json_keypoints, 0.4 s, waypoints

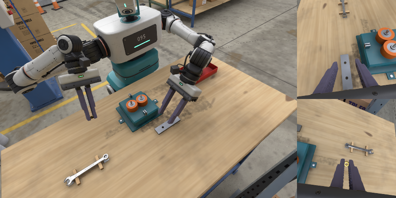R 357 -398 1019, 47 -24 -85, -5 -97 25, 12. L 501 -153 945, -4 -59 -80, -100 6 1, 52. Camera 805 -408 1488, -58 35 -74, 60 79 -10
{"right": {"points": [301.1, -368.7, 1121.2, 358.1, -382.4, 1015.3, 356.6, -413.4, 1023.4]}, "left": {"points": [506.5, -81.8, 1041.1, 465.4, -150.9, 945.1, 537.3, -155.0, 944.3]}}

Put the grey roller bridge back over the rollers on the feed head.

{"right": {"points": [301.2, -368.7, 1121.4, 357.7, -388.2, 1016.9, 356.8, -407.6, 1021.9]}, "left": {"points": [513.8, -81.4, 1011.7, 472.8, -150.0, 915.2, 544.7, -154.7, 914.9]}}
